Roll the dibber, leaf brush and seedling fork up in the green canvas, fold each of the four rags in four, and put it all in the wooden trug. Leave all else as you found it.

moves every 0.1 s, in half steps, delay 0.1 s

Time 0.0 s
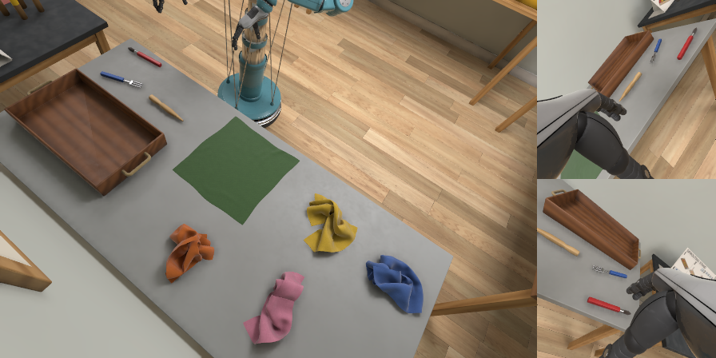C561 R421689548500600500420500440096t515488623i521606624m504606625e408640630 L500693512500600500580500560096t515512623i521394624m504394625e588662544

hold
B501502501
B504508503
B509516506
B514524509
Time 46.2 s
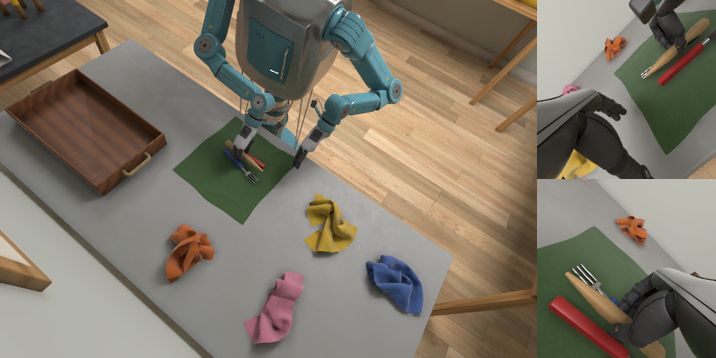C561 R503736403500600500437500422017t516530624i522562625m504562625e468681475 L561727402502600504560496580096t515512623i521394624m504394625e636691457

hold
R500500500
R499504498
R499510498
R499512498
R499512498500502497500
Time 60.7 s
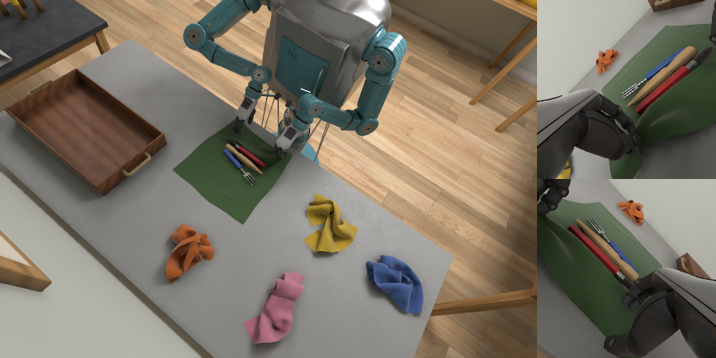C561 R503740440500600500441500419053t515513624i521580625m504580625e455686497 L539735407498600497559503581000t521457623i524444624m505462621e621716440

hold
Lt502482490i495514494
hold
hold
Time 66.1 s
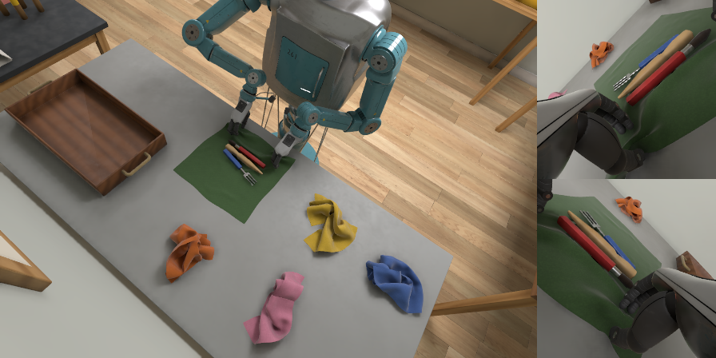C561 R498743439499600499441499419030t515526623i521569625m504573625e453685501 L540744406499600499559501581033t515476623i521430625m504426625e624715441

Rt501503500m500497500 L499508498t500494499
Rt501505500i500497500m500497500 Lt500494499i500503500m500503500
Rm500497500 Lt500495500i500503500
R498506501t501507499i500497499m500497500 Lt500495500m500503500
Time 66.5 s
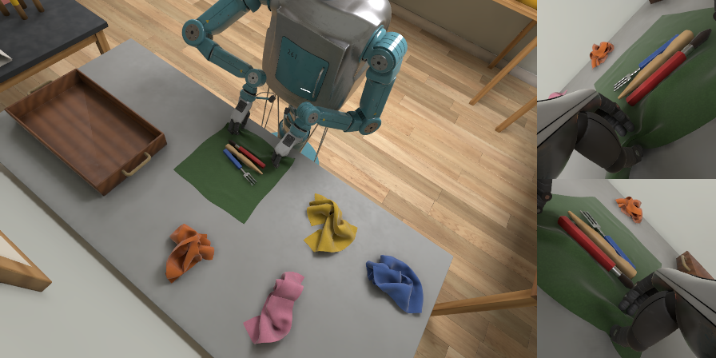C561 R498743439500600499441499419025t515528623i521566625m504570625e453685501 L540744406499600499559502581024t516471622i521434624m504430624e624715441

Rt501507499i500496499m500497500 L503508500i500503500
Rm500497500 Lt500496499i500503499m500503500
R499506498i500497500m500497500 Lt500495499i500504499m500503500
R500508500t500503500i500498500m500497500
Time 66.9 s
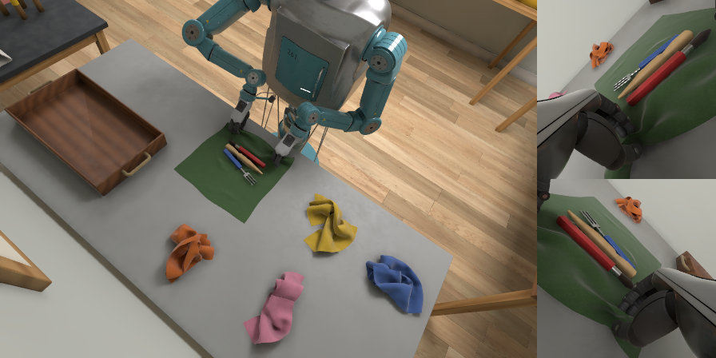C561 R498744439499600498441498419014t516535622i521562624m504566624e453685501 L540744406499600499559502581018t516468622i521437624m504433624e624715441

Ri500498500 L500508500
Rt500503500i500498500m500498500 L500508500t500497500i500502500m500502500
Ri500498500m500498500
Rt500503500i500498500m500497500
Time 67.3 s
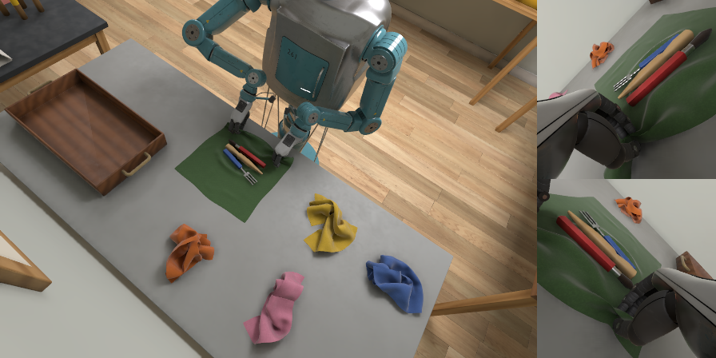C561 R498744439499600498441498419009t516537622i521560624m504564624e453685501 L540744406499600498559502581012t516465622i521440624m504435624e624715441

Ri500498500 Lt500497500i500502500m500502500
Rt500503499i500498499m500498500
Ri500497499m500498500 Li500502500
Rt500502499i500498500m500498500 Lt500496499i500502500m500502500
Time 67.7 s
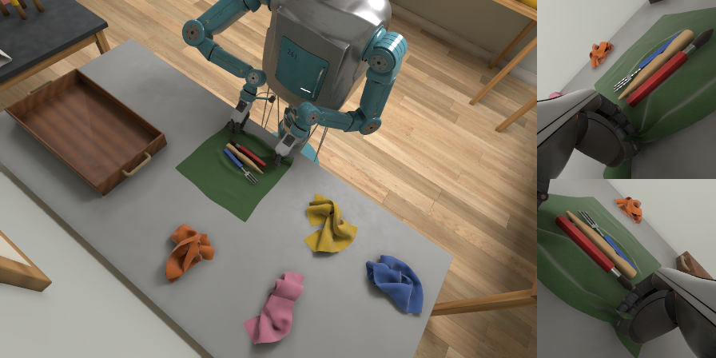C561 R498744439499600498441498419004t516540622i521557623m504561624e453685501 L540744406499600499559502581009t515464622i521441624m504437624e624715441

hold
Li500502500
Rt500501500i500499500 Lt501497500i500502500
R500508503t500502500m500499500 Lm500501500
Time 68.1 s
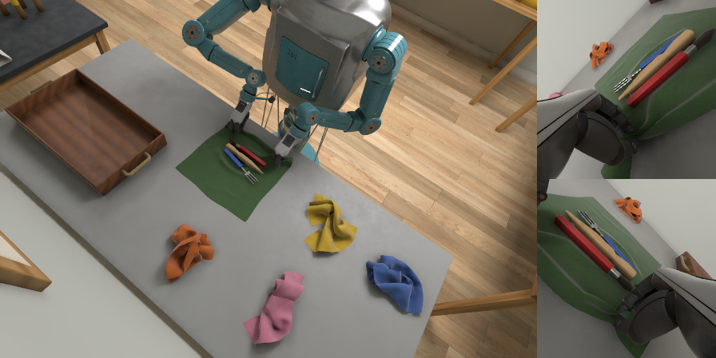C561 R498744439499600498441498419002t516541621i521556623m504559624e453685501 L540744405498600498559502581004t516460622i521444623m504439624e624715441

hold
Ri500499500 Lt500498500i500502500m500502501
Lm500502500
Ri500498500 Lt500497499
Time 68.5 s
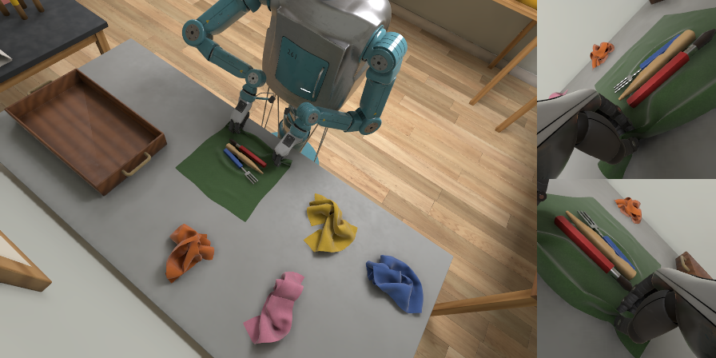C561 R498744439499600498441498419001t516541622i521556624m504559624e453685501 L540744405498600498559502581002t516459622i521444624m504441624e624715441

Li499503499m500502500
Rm500499500
Rt500503499 Lt500497499
Rm500498500
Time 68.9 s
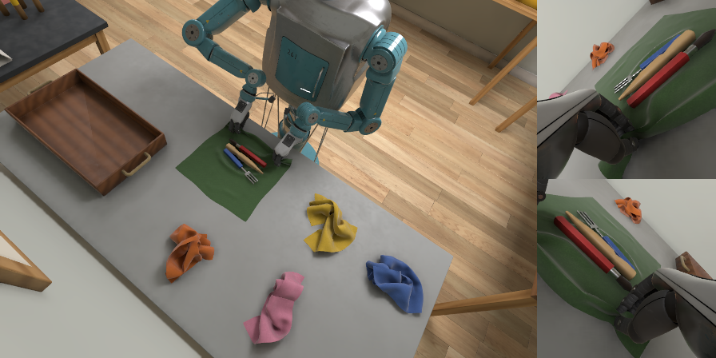C561 R498744439499600498441498419001t516541622i521555624m504559624e453685501 L540744405498600498559502581001t516459622i521445624m504442624e624715441

hold
hold
R500504503 L503504500
R498496501i500498499 L503498500
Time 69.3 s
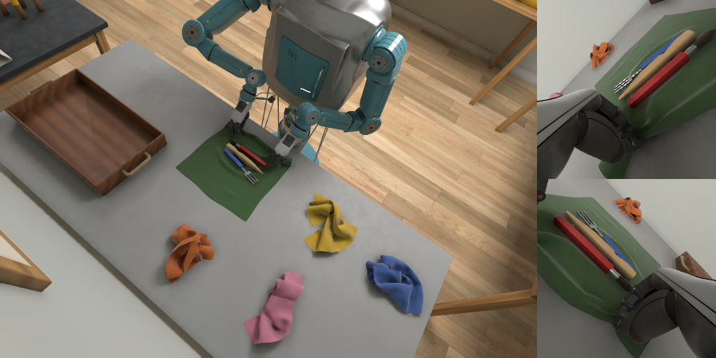C561 R498744439499600498441498419000t516541622i521555624m504558624e453685501 L540744405498600498559502581001t516459622i521445624m504442624e624715441

R496488498503500500500 L500488497
R494480495503500500500 L499480496502500499500
R492478493503500498500 L497476492503500498500
R491476492 L496478491
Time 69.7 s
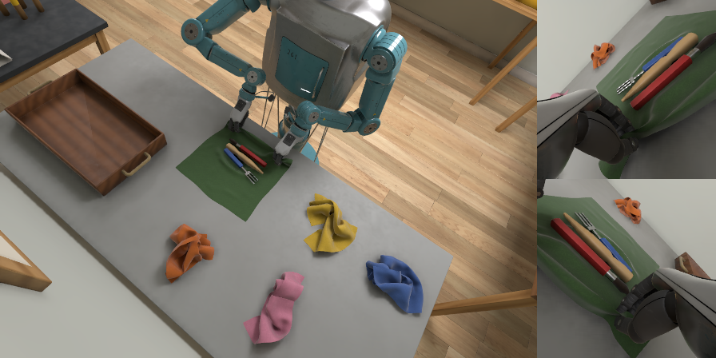C561 R497741438499600500441499419000t516541622i521555624m504557624e452684501 L540741405499600499559501581000t515459622i520445624m504443624e623716441

R489476488505500496500 L493478488505500496500
R486478485509500496500 L492478486508500494500e469500466
R483480480510500493500 L488478481511500492500e464496449
R480480477511500492500 L486478475510500490500e460494447
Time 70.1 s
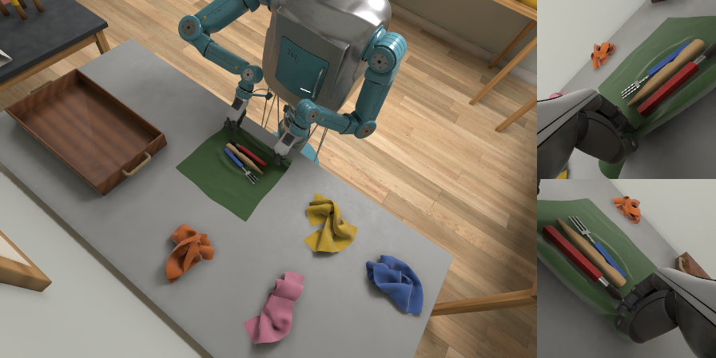C561 R495736436502600504441505419000t516541622i521555624m504557624e450681500 L539736402503600504559495581000t515459622i520445624m504443624e618716437

R478482477513500490500 L484482472511500492500e459492448
R479488476513500490500 L482488473513500490500e464488445
R480494473511500492500 L482494473513500490500e468486447
R480496473510500493500 L482498473511500492500e471486454
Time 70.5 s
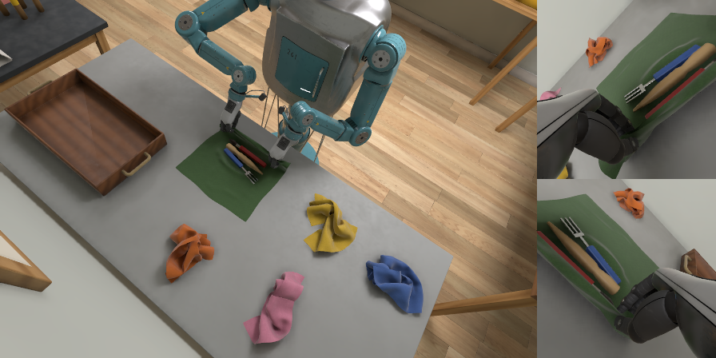C561 R490733431509599513442515420000t516542622i521555624m504557624e449677497 L535733397509599512558485580000t515459622i520445624m504443624e610714425

R479500476510500493500 L482500476511500492500e471486462
R482500476510500493500 L482500476510500493500e472484463
R483500478510500493500 L483500478510500493500e475484466
R483500478510500493500 L485500476508500494500e479484468
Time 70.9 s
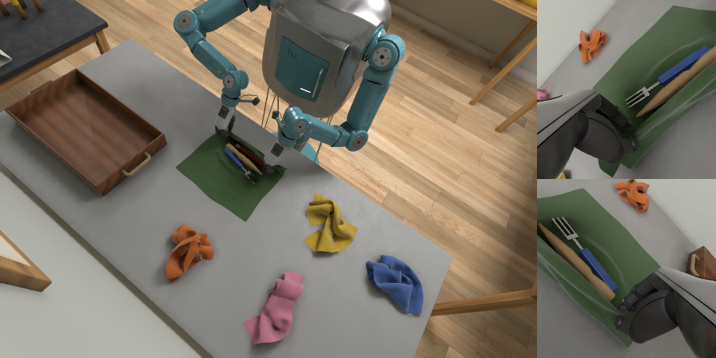C561 R487733426514597520443524422000t516542622i521555624m504557624e448674494 L532733393515597520557475578000t515459622i520445624m504443624e604711416

R484500479508500494500 L486498481508500494500e481484472
R487500482506500495500 L487500482506500495500e485484474
R492500489 L492500489e491488482
R496498495502500499500 L495500494503500500500
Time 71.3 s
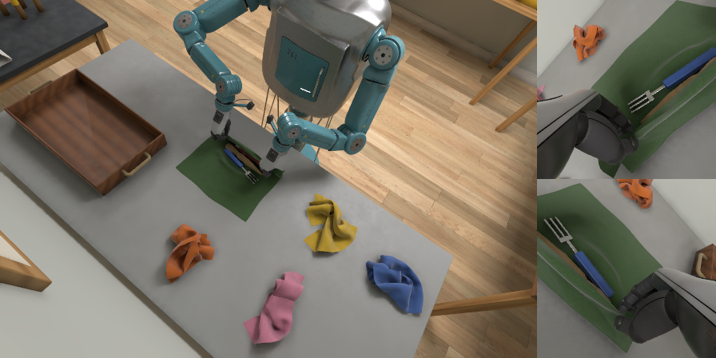C561 R484733422518595525444531423000t516542622i521555624m504557624e449673491 L529733389519595525556469577001t515459622i520445624m504443624e600708410

hold
hold
hold
hold
R495502494502500499500 L498500494502500499500
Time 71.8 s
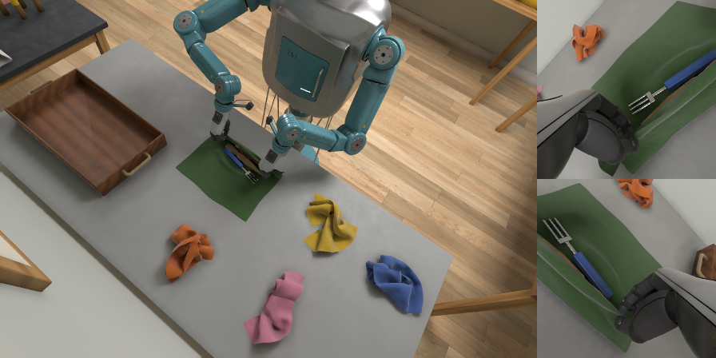C561 R484732422518595526444532423000t516542622i521555624m504557624e449672490 L529733388519595526556468576000t515459622i520445624m504443624e599707409

R492502489503500498500 L493500488503498498500
R488502484505500496500 L488500484505498496500
R485502484505500496500 L487500482505500496500e484484479
R484502479506502495500 L487500480506500495500e486480471
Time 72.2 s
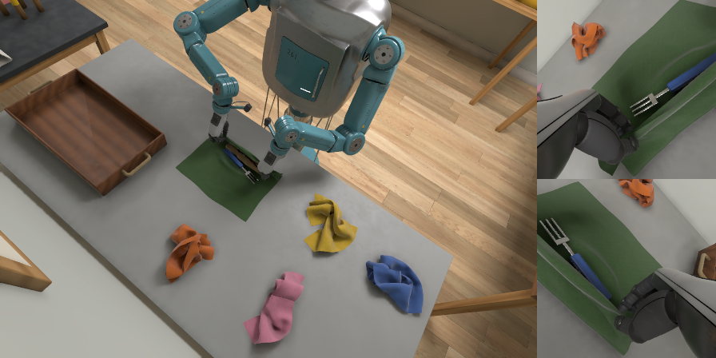C561 R482733420519594528445534424000t516542622i521555624m504557624e449672489 L528733386520594528555466576001t515459622i520445624m504443624e597706408

R483502478506502495500 L486502478506500495500e483478470
R483502478506500495500 L483502478506500495500e481478474
R483502478505500494500 L482502476506500495500e479476476
R483502478505500494500 L484502475506500495500e478476477
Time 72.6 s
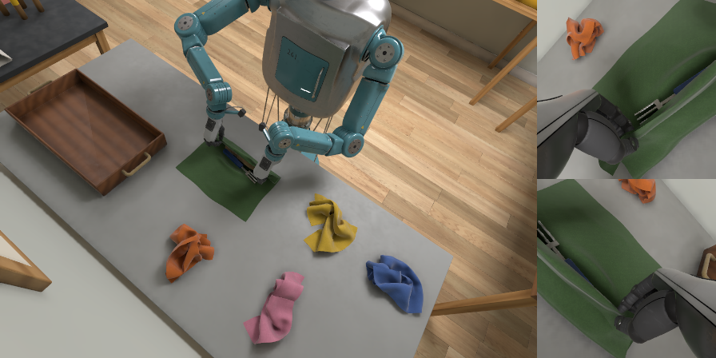C561 R479733416523592532445539426000t516542622i521555624m504557624e451671485 L525733382524592532554460574001t515459622i520445624m504443624e594701402

R483504478506500495500 L484504475506500495500e479476478
R484506479506500495500 L483504478506500495500e480478480
R484508482505500496500 L484506479505500496500e481478482
R484508482505500496500 L486508481505500496500e484478485
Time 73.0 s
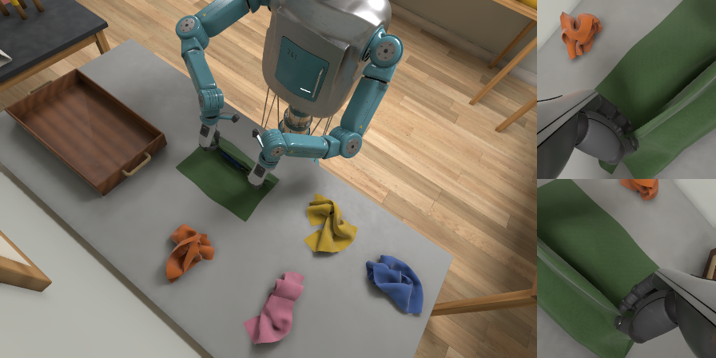C561 R476734411527589536447545428000t516542622i521555624m504557624e453671481 L521733377527589536552455572001t515459622i520445624m504443624e589696398

R487506482505500496500 L488506481505500496500e486480485
R489506486503500498500 L490506483e488482487
R492506489503500498500 L492506486503500498500e492484489
R494504492 L494504492e495490494
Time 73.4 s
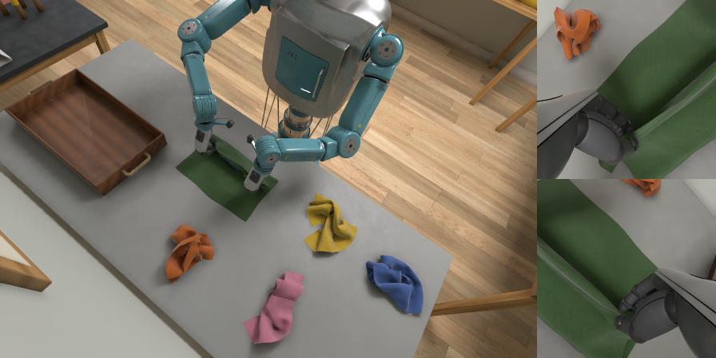C561 R474735408529587539449549430000t516542622i521555624m504557624e455671477 L519735374529587539551451571001t515459622i520445624m504443624e585692394

Le499496498
hold
hold
hold
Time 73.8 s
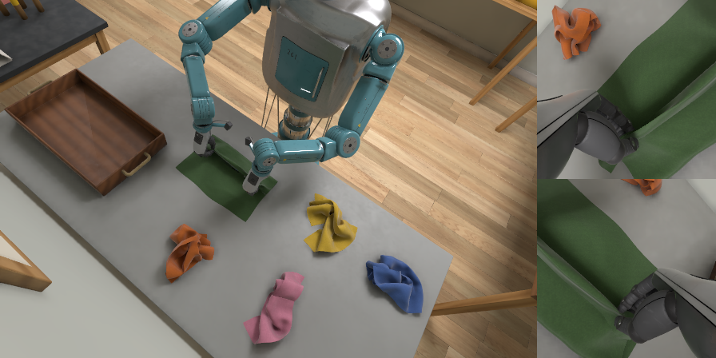C561 R473736407530587540449550430000t516542622i521555624m504557624e456670476 L518735373530587540551450570001t515459622i520445624m504443624e584691394

hold
R495502494498500501500 L495502494498500501500
R490504487 L490504487498500504500e497490492
R488506484498500504500 L487508482498500504500e496488491
R488510484496500505500 L487510480495498504500
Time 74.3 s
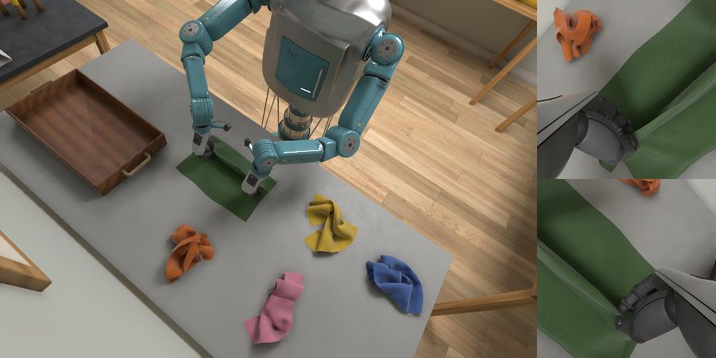C561 R472736405529587539449549430000t516542622i521555624m504557624e456671475 L517736371529587539552451571001t515459622i520445624m504443624e584690393

R488514487490500507500 L488516484490500507500
R490518490486500511500 L490518487486500511500
R494520492484500512500 L494520492484500512500
R496518495486500511500 L496518495486500511500
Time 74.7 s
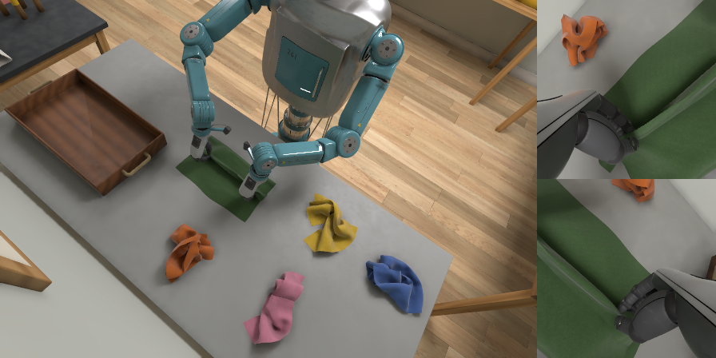C561 R469739402523591533446540426000t516542622i521555624m504557624e457672475 L514740368524591533554460574001t515459622i520445624m504443624e584690393

R498512497 L499512498490500507500
R499504498497500502500
hold
hold
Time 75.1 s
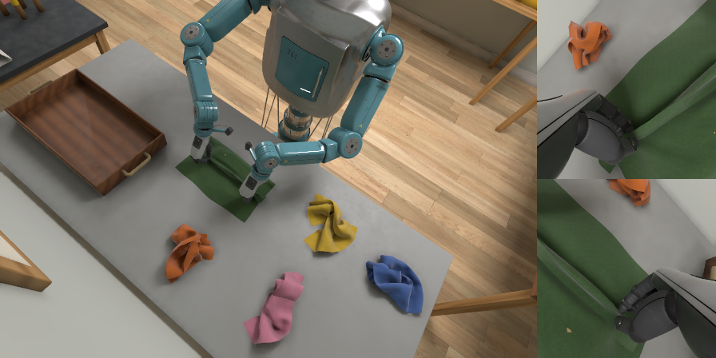C561 R469741401520594528444534424000t516542622i521555624m504557624e457673477 L514742367520594527555466576001t515459622i520445624m504443624e587692394

hold
Rt500497501i500502501m500504501 L499500498t500502500i500498500m500497500
Rt499487502i500511501m500510501 Lt500512502i501490501m500490501
Rt499481502i500516501m500514501 Lt500519502i501484501m500486501
Rt499483502i500514501m500512501 Li501485501m500488501
Li500491501
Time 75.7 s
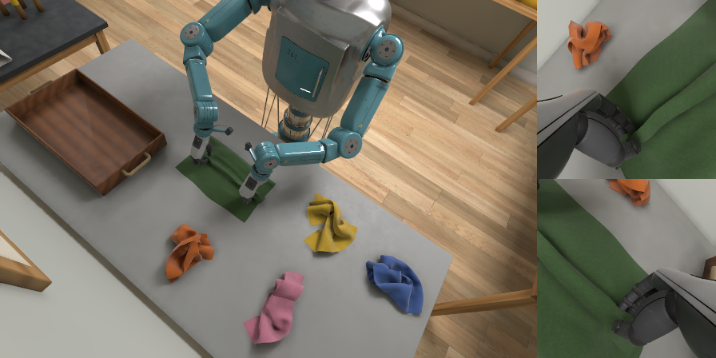C561 R469741401520594528444534424018t515532623i521564625m504565625e457673477 L513742367520594528555466576018t515468624i521436625m504434625e587692394

hold
Ri500503500 L500500500
hold
Ri500503500
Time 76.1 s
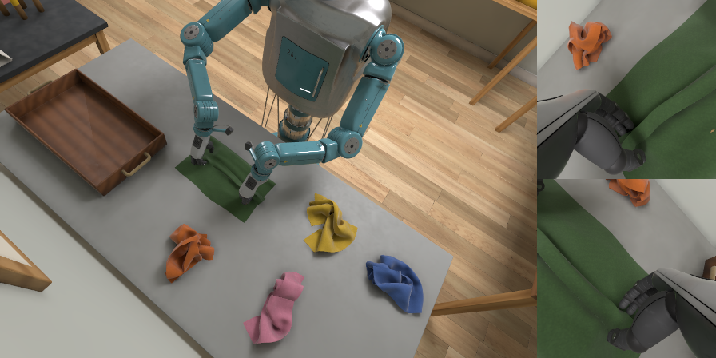C561 R469741401520594528444534424035t515522624i521571625m504572625e457673477 L513741367520594527555466576035t515478624i521429625m504428625e587692394

hold
R499500498i500503501 Li500498500
L499500498
R499498498 L499498498
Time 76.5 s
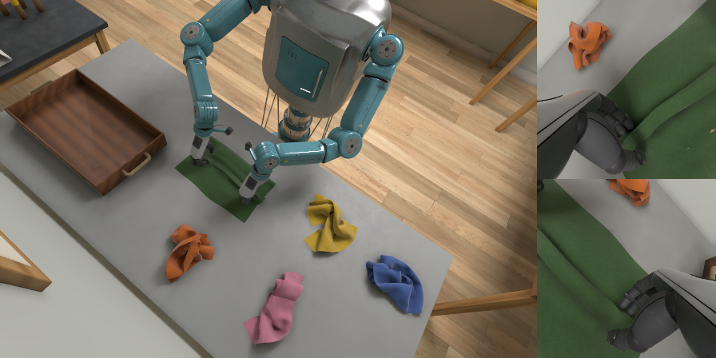C561 R469741401520594528444534424036t515521624i521572625m504572625e457673477 L513741367520594527555466576035t515478624i521428625m504428625e587692394

R499498498 L498496497
R498496497 L498494497
R498494497t500498500i500504500m500502500 L498492497t500503500i500497500m500497500
R498486497497500502500t500493500i500507500m500507500 L498486497497500502500t500507500i500494500m500493500
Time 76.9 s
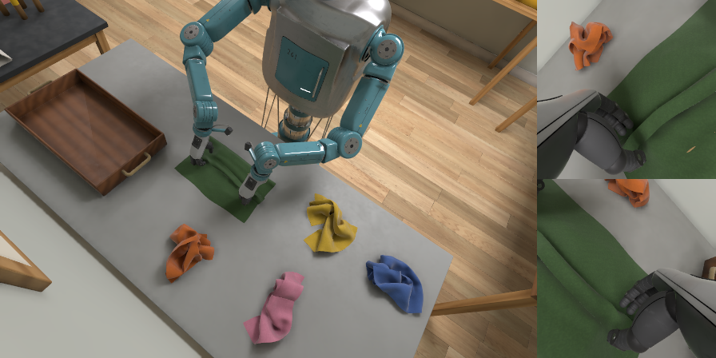C561 R468741401520594528444534424037t515521624i521574626m504572625e457673477 L513741366520594528555466576036t515478624i521427625m504428625e587692394

R498478497491500504500i500505500e488486507 L498478497494500505500
R496470498489500506500 L499470496492500506500
R494466499490500507500t501499500i500499500m500501500 L501466494490500507500
R497468502490500507500t501494500i500505500m500505500 L502468496490500507500t500506500i500494500m500494500
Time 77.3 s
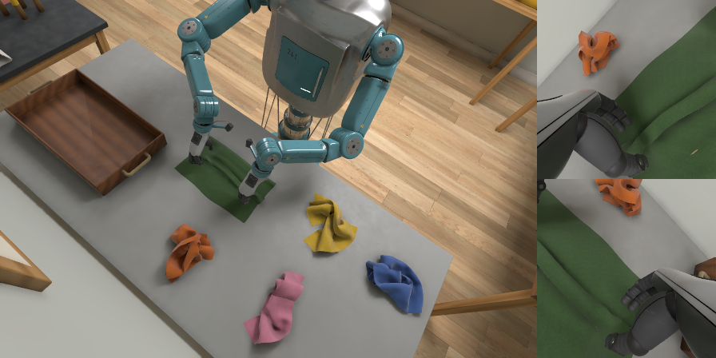C561 R468736400517596523443528423049t515515624i521579626m504579626e454670478 L513736365517596523556471578049t515485624i521421625m504421625e588691393

R501472504489500508500t500489500i500510500m500510500 L504472502489500508500t500511500i500490500m500490500
R504474509489500508500t500490500 L509474508489500508500
R508476514489500508500 L511476512489500508500
R510480517490500507500 L512480513490500507500i500498500
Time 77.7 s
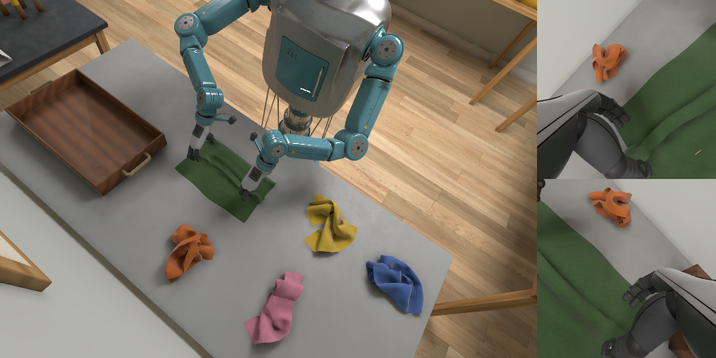C561 R468730401511598515442518421067t515506625i521588626m504588626e451669482 L514730366511598515558481580067t515494624i521412625m504412625e592692392

R510484517490500507500 L514484515490500507500
R509486516492500506500 L514486515492500506500
R509488516494500505500 L512488513494500505500
R506492511 L507492510
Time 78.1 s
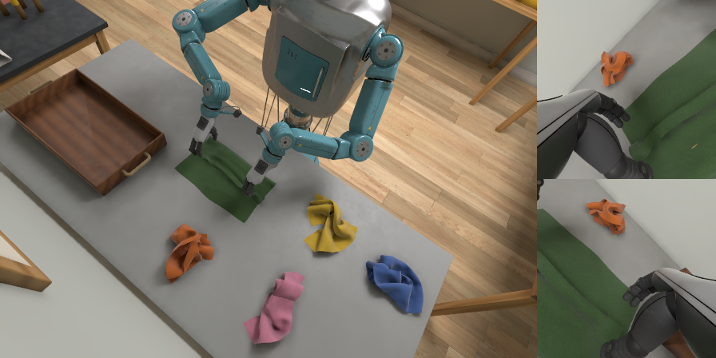C561 R470726404506599508441510420070t515505625i521589626m504589626e449669486 L516726369506599509558490581070t515496624i521411625m504411625e598695393

R502498503498498501500 L502496503498500501500
R502500499 L500500500
R500500500500500500500
hold
R508500497t500494500i500506500m500506500 L512498499500504500500t500493500i500505500m500505500
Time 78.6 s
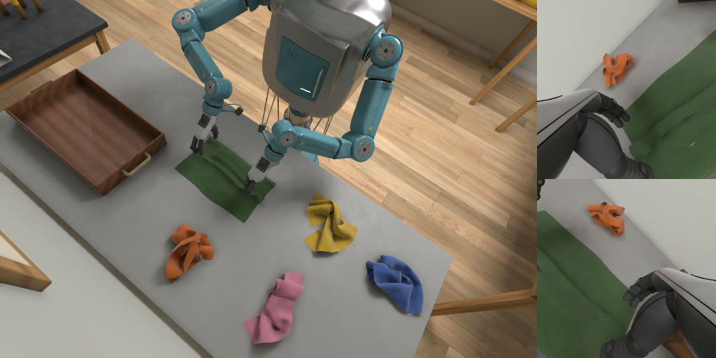C561 R470726405505600507441509419070t515504625i521589626m504589626e448669488 L517725369505600507558491581070t515496624i521411625m504411625e599695393

R521502494498500501500 L534494495498512501500
R533502490495500504500 L554490492495520504500i500505500m500505500
R540504490496500505500e512506479 L566488491495524504500t500495500i500505500m500505500
R544506489495500504500m500501500 L570488493496528505500t500496500i500505500m500505500
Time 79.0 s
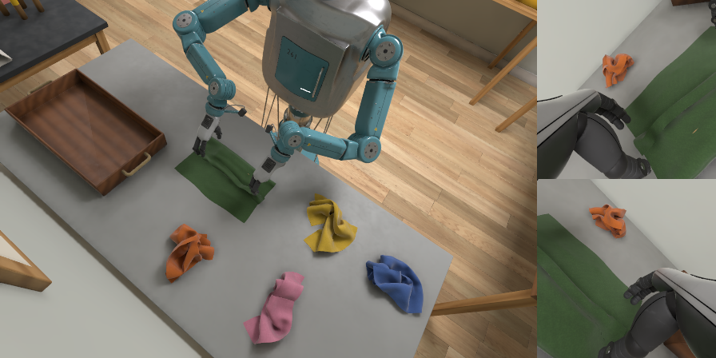C561 R473726404504600505441507419081t515499625i521595626m504594626e450670486 L523724368504600505565493576059t515490624i521415625m504416625e607695392

R546508488494500505500 L571490492496530505500t500498500i500502500m500501500
R548510487494500505500 L571492494495532504500t500493500i500504500m500502500
R548512487495500504500 L567494500495534504500t500500501i500501500m500501500e594460495
R543518488495500504500 L561498502498534504500t500496500i500504500m500503500
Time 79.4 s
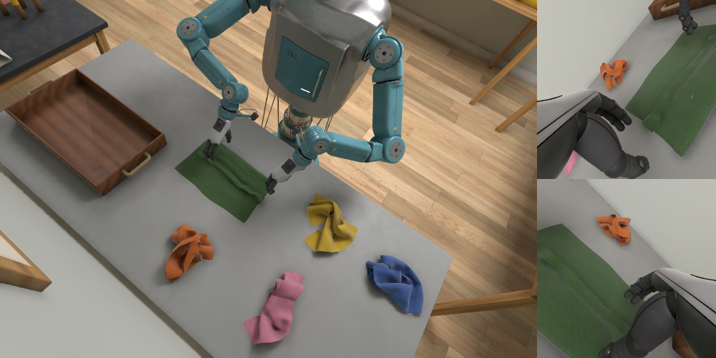C561 R483727402501600501441502419082t515498624i521595626m504595626e454673481 L537722367502600501579498561052t515486624i521420625m504419625e626691391

R540522487 L557500502501534502500t500502500i500499500m500501500
R539526488497500502500 L549500506502532499500i500499500
R534528489 L542500506500528500500i500499500
R527526490498500501500 L534500505500526500500
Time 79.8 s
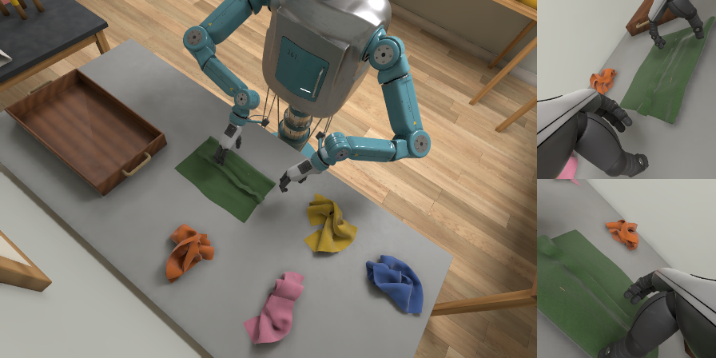C561 R492732399499600499441498419082t515498624i521595626m504595626e459677476 L549722368500600500592500540049t515485624i521421625m504421625e642682391

R523524490498500501500e519510486 L526500505500524500500
R515518494e513504488 L516500505502516499500
R506510498498500501500
L503500500
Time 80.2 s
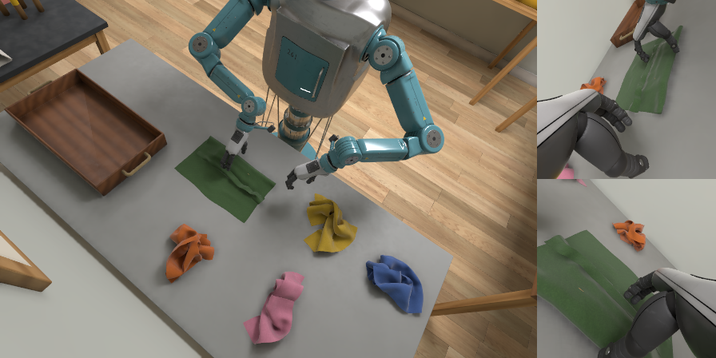C561 R496737397498600498441497419082t515498624i521595626m504595626e464679473 L555722369500600500597500524050t515486624i521421625m504421625e648677391

L502500499500500500500
hold
hold
hold
